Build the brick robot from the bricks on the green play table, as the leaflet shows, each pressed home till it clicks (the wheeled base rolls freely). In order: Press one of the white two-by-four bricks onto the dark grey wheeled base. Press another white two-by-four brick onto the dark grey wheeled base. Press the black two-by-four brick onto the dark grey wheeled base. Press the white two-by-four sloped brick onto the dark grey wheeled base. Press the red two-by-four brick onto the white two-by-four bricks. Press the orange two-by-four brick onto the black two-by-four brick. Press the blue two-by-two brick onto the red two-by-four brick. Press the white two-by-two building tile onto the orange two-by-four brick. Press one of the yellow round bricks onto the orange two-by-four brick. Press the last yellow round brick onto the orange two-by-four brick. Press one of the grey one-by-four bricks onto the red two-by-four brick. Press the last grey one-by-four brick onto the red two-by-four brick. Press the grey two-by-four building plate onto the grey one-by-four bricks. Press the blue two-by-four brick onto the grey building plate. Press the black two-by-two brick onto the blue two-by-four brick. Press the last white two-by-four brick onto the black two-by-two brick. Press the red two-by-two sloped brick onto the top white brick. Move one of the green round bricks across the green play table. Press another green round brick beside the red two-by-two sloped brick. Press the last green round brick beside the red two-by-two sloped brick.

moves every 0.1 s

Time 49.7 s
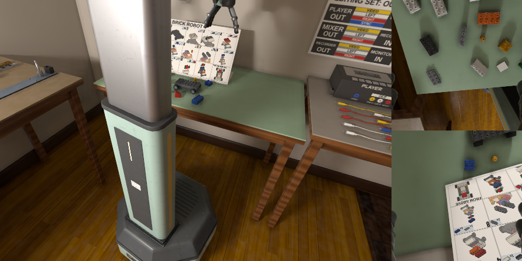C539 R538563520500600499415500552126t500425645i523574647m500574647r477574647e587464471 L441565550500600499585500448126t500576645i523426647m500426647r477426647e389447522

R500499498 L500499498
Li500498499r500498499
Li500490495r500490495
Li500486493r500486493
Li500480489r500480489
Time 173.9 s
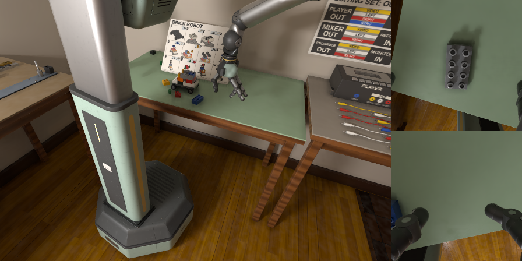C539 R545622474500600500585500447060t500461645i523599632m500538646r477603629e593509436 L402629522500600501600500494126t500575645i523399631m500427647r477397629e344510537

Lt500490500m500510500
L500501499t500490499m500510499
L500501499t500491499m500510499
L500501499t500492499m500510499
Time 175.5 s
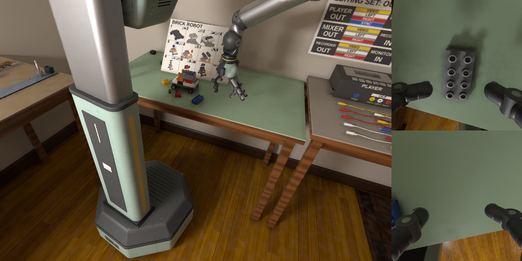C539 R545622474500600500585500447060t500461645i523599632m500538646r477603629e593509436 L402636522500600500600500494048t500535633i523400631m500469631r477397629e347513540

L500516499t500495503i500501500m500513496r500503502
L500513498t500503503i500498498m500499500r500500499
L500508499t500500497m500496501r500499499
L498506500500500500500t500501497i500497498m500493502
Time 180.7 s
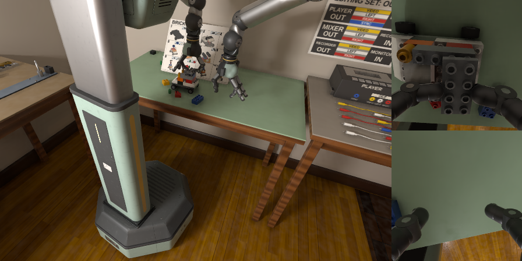C539 R545622474500600500585500447060t500461645i523599632m500538646r477603629e593509436 L506616511501600500594499465025t500523629i523422645m500480630r477413642e454513552

L498505500498500495500
L497504500499500496500
L498502500
L499502500
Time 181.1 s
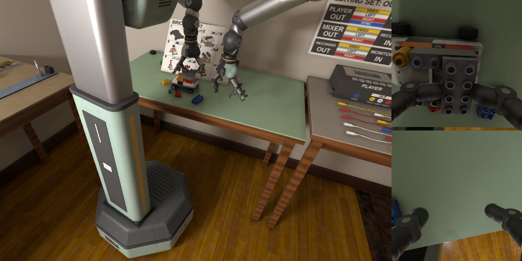C539 R545622474500600500585500447060t500461645i523599632m500538646r477603629e593509436 L506618511505600499593495465025t500523629i523422645m500480630r477413642e451514554

L500502499
L499504499
L498505500
L497505500t500489494m500517492
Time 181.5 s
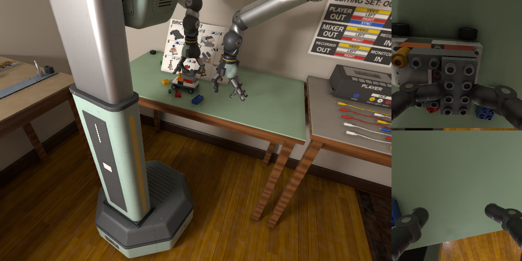C539 R545622474500600500585500447060t500461645i523599632m500538646r477603629e593509436 L506618510506600499593494465025t500523628i523422645m500479629r477413642e451515553

L497505500t500487494m500519491
Lt500486493m500521490
Lm500521489
Lm500522489
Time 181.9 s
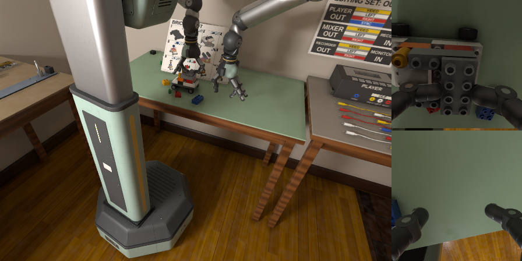C539 R545623474500600500585500447060t500461645i523599632m500538646r477603629e593509436 L506618510506600499593494465026t500523628i523422645m500479629r477413642e451515553

L498502500
L498499500
L499497500
L499496500
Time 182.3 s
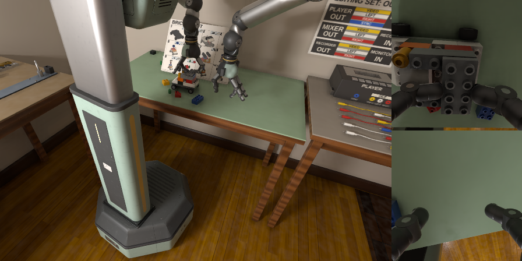C539 R545623474500600500585500447060t500461645i523599632m500538646r477603629e593509436 L506617511505600499593495465025t500523629i523422645m500480630r477413642e451514554

Lt500487492m500519490
Lt500488493m500517491
Lm500516492
Lt500489494m500515493
Lm500514493
L499500499t500490494
L499500498
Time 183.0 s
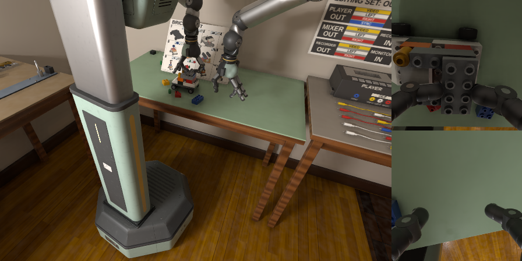C539 R545622474500600500585500447060t500461645i523599632m500538646r477603629e593509436 L506617511505600499593495465025t500523629i523422645m500480630r477413642e451514554

L499500499
L499500499
L499502500
L499503500
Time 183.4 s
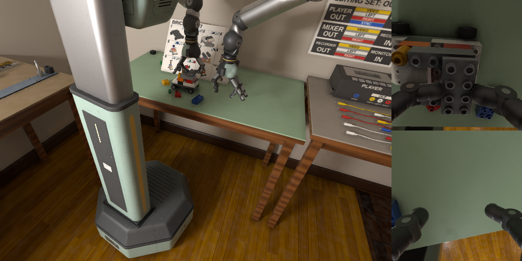C539 R545622474500600500585500447060t500461645i523599632m500538646r477603629e593509436 L506618510505600499593495465025t500523629i523422645m500480630r477413642e451515553

L499503500
L498504500
L498504500
Lt500488494m500517492
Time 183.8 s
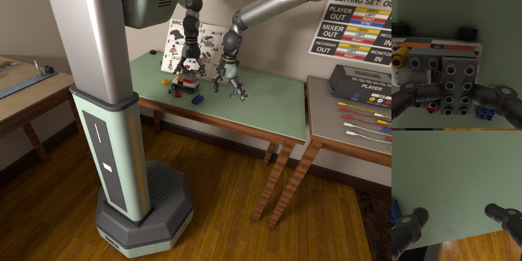C539 R545622474500600500585500447060t500461645i523599632m500538646r477603629e593509436 L506618510505600499593495465025t500523628i523422645m500480629r477413642e451515553

Lt500487493m500519491
Lt500486493m500520490
hold
Lt500489495m500516493
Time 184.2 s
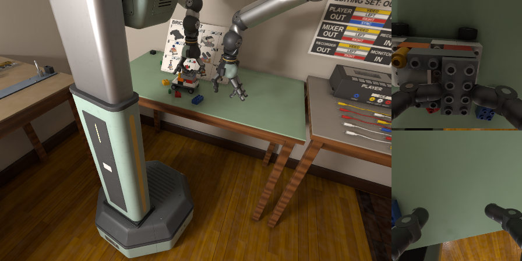C539 R545623474500600500585500447060t500461645i523599632m500538646r477603629e593509436 L506618510505600499593495465026t500523628i523422645m500480629r477413642e451515553

L498502500t500496498m500506498r500499500
L499500500t500501500m500500501
Lm500499500
Lt500501500
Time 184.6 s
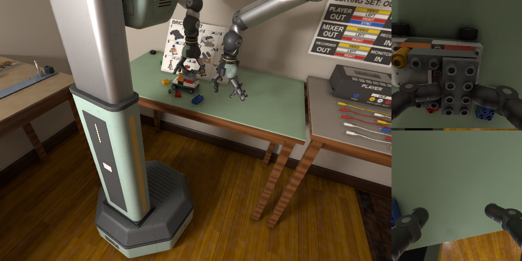C539 R545623474500600500585500447060t500461645i523599632m500538646r477603629e593509436 L507618510505600499593495465027t500524628i523422645m500479629r477413641e451515553

Lt500502500m500499500
L499498499t500502500m500498500
L499491499t500503500
L499485500t500502500
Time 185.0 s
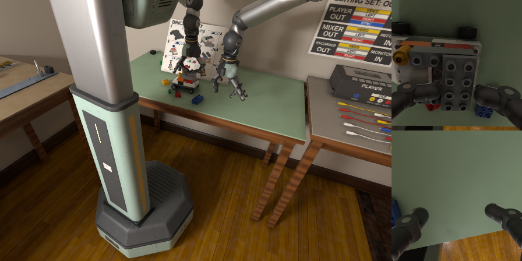C539 R545622474500600500585500447060t500461645i523599632m500538646r477603629e593509436 L507616510505600499594495465031t500526628i523422645m500477629r477413641e451514553

L498489500t500501501i500488494r500493495
Li500486492m500499501r500489492
Li500483490r500489492
Li500485490m500499501r500491492
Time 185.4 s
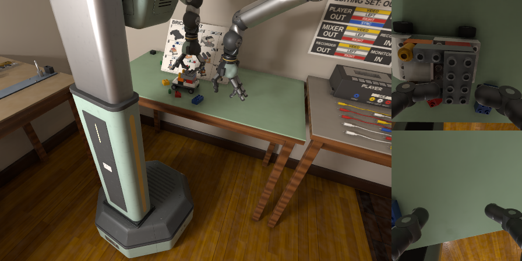C539 R545622474500600500585500447060t500461645i523599632m500538646r477603629e593509436 L506614510505600499593495465032t500527628i523408637m500476630r477403634e451512554

Lt500497501i500487491m500501501r500493494
L500500499501500503500t500494500m500505500
L500501499502500505500m500505500
L500500499501500504500t500496500m500505500
